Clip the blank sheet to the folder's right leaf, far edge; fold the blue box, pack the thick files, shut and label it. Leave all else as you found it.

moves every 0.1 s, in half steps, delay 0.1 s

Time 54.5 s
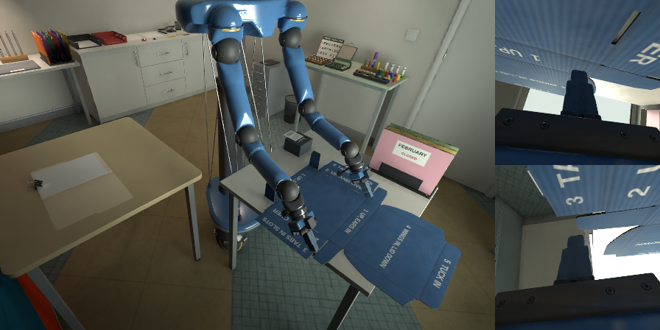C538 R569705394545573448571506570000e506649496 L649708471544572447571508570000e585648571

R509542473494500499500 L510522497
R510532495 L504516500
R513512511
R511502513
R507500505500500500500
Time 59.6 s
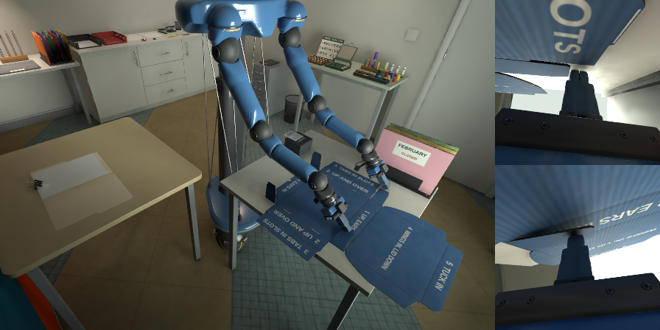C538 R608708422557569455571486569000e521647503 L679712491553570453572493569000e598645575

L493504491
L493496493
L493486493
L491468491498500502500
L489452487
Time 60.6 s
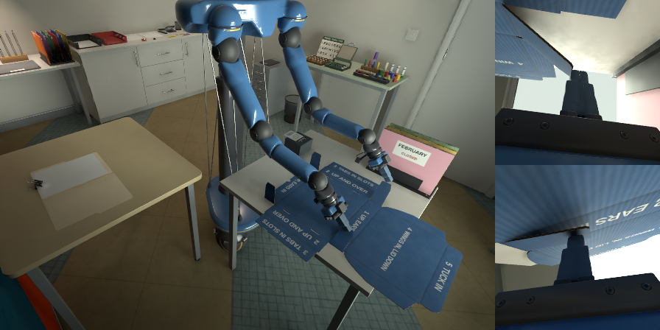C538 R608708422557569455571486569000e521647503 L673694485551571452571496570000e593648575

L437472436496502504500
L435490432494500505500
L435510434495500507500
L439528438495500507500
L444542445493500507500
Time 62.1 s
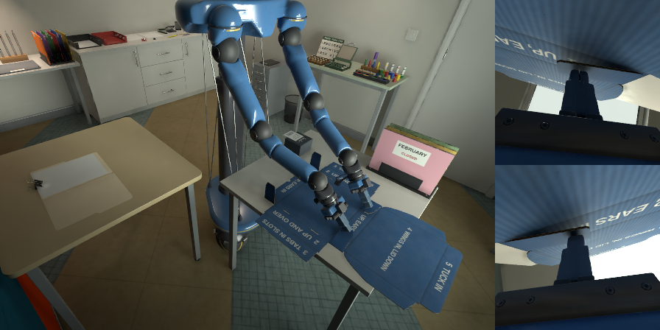C538 R608708422557569455571486569000e521647503 L642708455542570443571514569000e587633555

L502504498
L504504498
hold
hold
hold
R490494505504500504500 L496486504502500502500
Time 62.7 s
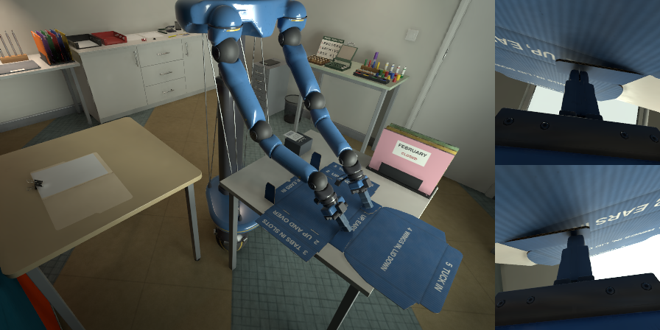C538 R608708422557569455571486569000e521647503 L642708455542570443571514569000e588632554

R481476506507498507500 L493470513504502504500
R478458504505498506500 L490462517505502506500
R479452508505498506500 L488458521505500506500
R469458531507498511500 L476460541511502507500
R459462552510498519500 L464460564517502508500
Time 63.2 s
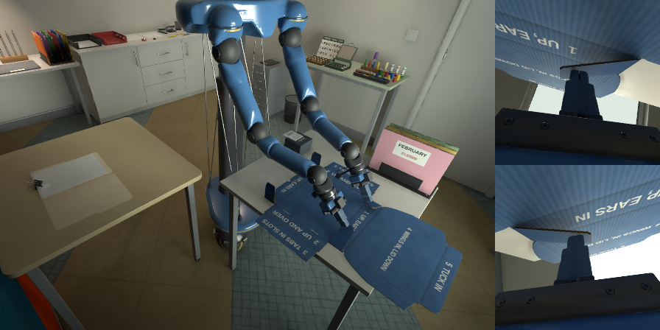C538 R604701424554574459571486569000e517650506 L641701459539574445571514569000e584642562

R453470575513498525500 L460462584519502510500
R451476589513498529500 L462468598524502514500
R455492593515498529500 L475480607527502513500
R467508588515498527500 L495492609527502511500
R480524580514498523500 L517508609527500511500
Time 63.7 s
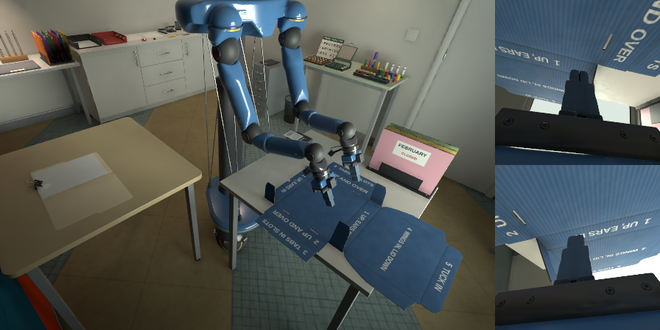C538 R591694444536588469572495569000e512656515 L631691482530587460572507569000e579653576

R491538573514498519500 L537520609525500509500
R499546566512500517500 L549528608525500508500
R502546562510500515500 L549534606523500508500
R503540552509500511500 L546540594519500506500
R504534538507500505500 L538548581514500503500
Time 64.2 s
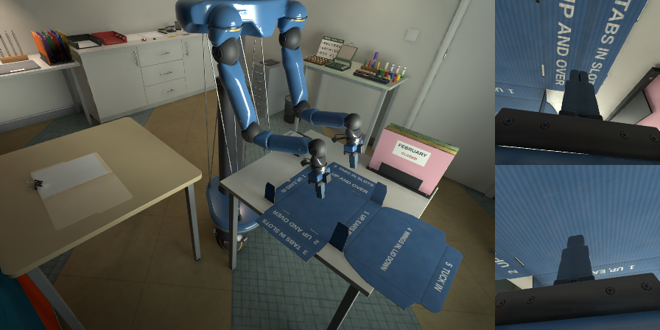C538 R589704464520596480572500569000e512658521 L640696512521596481572498569000e582657587

R504530524 L533554565510498501500
R506528516 L528558553506498501500
R505530508500498502500 L520554538504500502500
R502532504 L510542519
R500524502500500500500 L498526502
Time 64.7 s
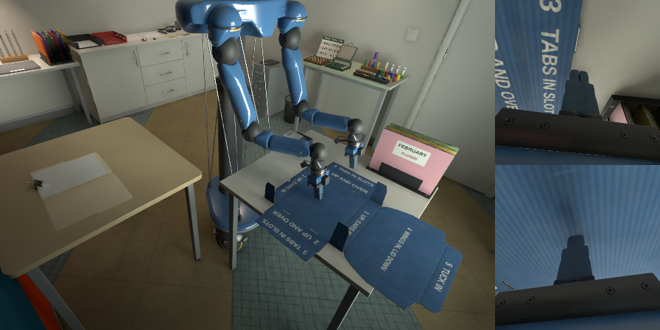C538 R590713471517597482572500570000e513658523 L649711529519598489572494569000e583659593

L489512489
L489506487
R500522502 L493506491
L497500492
L497494492
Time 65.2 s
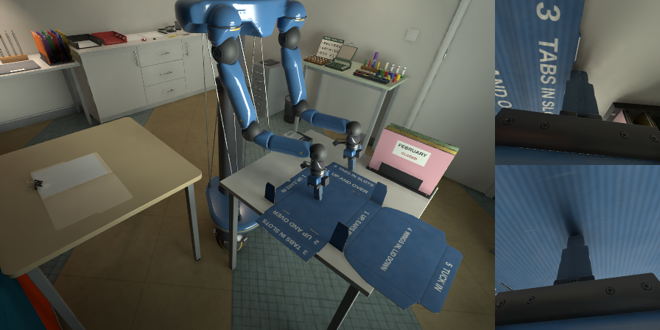C538 R590713471517597482572501570000e513658523 L648714529520598490572493569000e582659593

L495482490
L493470489498500502500
L486462483496500504500
L479460476
L473462469496500504500
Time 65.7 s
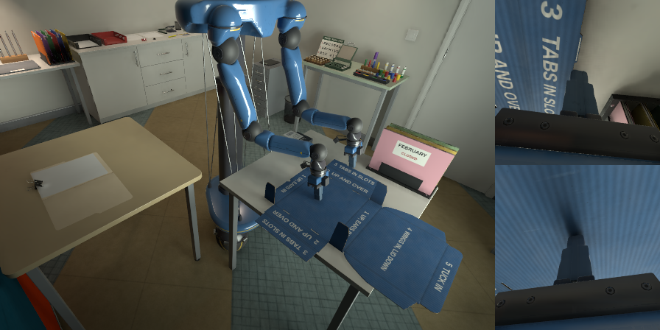C538 R590713471516597482572501570000e513658523 L647707528519598489571494570000e582659593

L466468463497500506500
L460476458495502507500
L457486454
L461504458497500506500
L468522463497500506500
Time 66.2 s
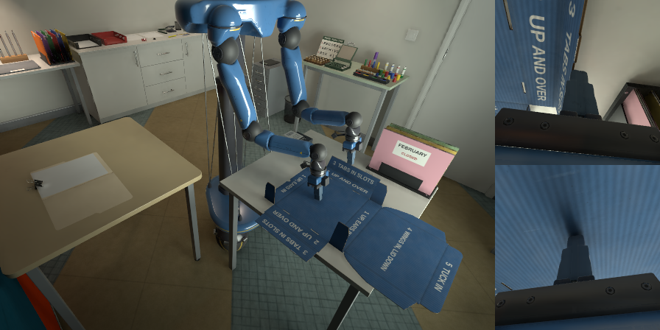C538 R590713471517597481572501570000e513658523 L639698521517598487572497569000e581658589

L484540480491500509500
L504558500484500518500
L506538503480500522500
L493490493482500520500
L479460476487500513500
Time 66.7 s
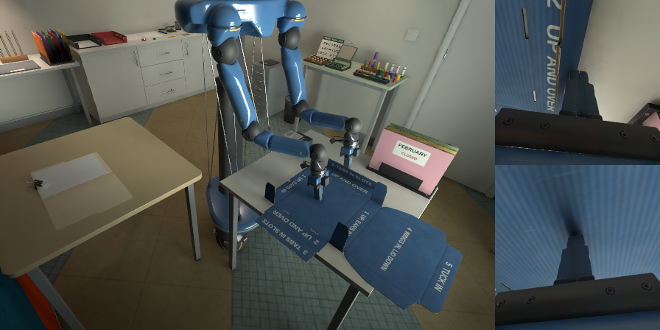C538 R590713471517597482572501570000e513658523 L636706517505597477571513569000e582659591

L466456465
L460464458
L455476454
L453488451502500500500
L453496451504500498500
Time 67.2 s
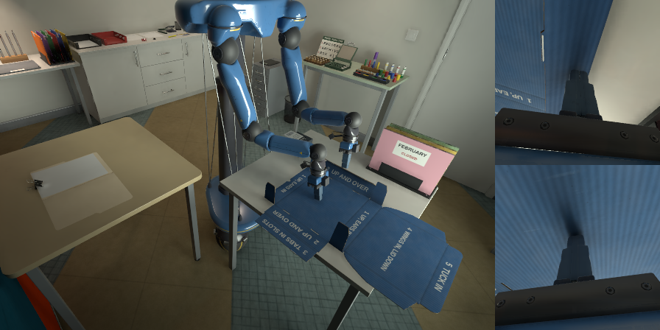C538 R590713471517597482572501570000e513658523 L627696510500596471570520568000e581658588

L473482471504500498500
L506458501
L529440523502502498500
L537436532504500496500
L531454525504500498500
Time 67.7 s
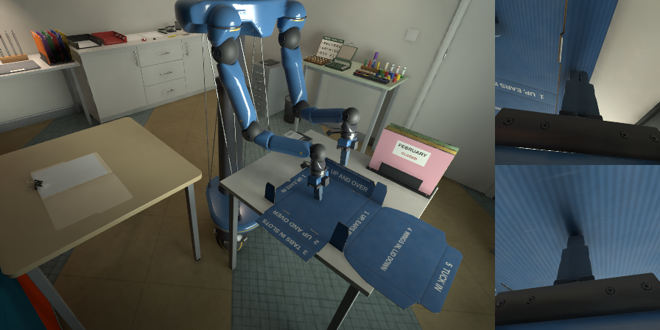C538 R590713471517597482572501570000e513658523 L624687507503597474571516568000e581657584

L515482509
hold
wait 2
L504502498
hold
L506502495
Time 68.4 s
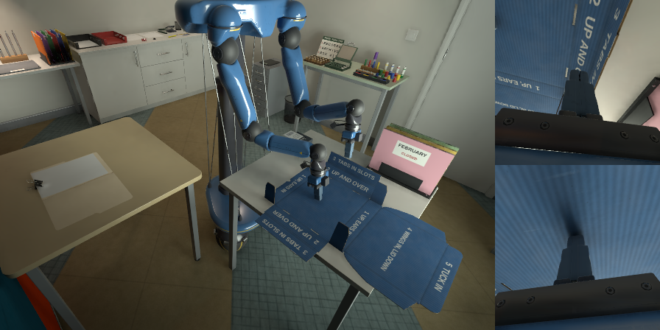C538 R590713471517597482572501570000e513658523 L628681510504597475571514569000e583656584

hold
hold
R498518496 L499502494502506498524
R481502474 L486502479505534491500
R462482446 L472500463510566483540
